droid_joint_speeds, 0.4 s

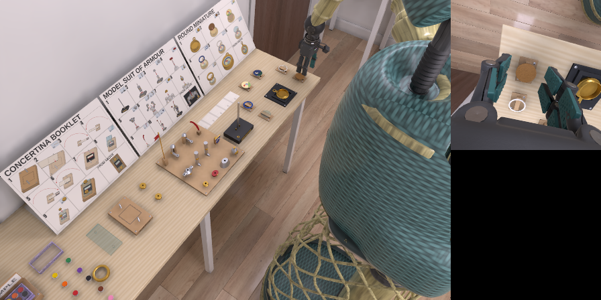R joints 122 44 -8 102 -52 -18 9, 577 -596 77, 0 0 -100, 1 100 0, 56. Torso joints 845. Camera -9 742 1324, 37 -47 -80, -78 -62 0

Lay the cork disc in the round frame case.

[-0.09, -0.13, 0.15, -0.05, 0.04, -0.04, -0.01, 0.50, 0.000]
